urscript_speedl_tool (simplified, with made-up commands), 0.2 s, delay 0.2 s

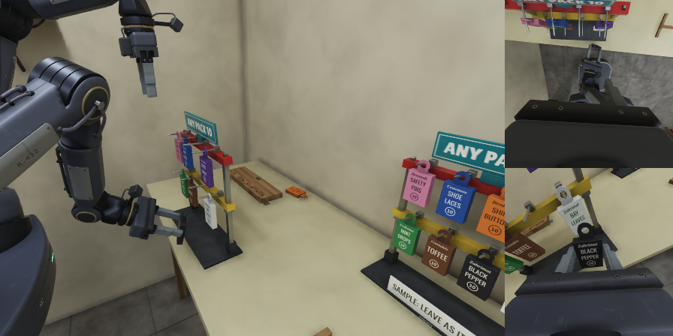R -223 432 634, 82 49 31, 21 25 -95, 51. L -250 62 655, 0 100 0, 49 0 -87, 60. Base. Camera 559, -1 38 92, 100 2 0

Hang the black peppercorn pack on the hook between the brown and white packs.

right: speedl(in_tool([0.050, -0.130, 0.002, 0.30, 0.31, -0.54]), a=5)
right: rq_move(151)
left: speedl(in_tool([0.000, 0.000, 0.000, 0.00, 0.00, 0.00]), a=5)
left: rq_move(115)
set_base([0.000, 0.000, 0.00])
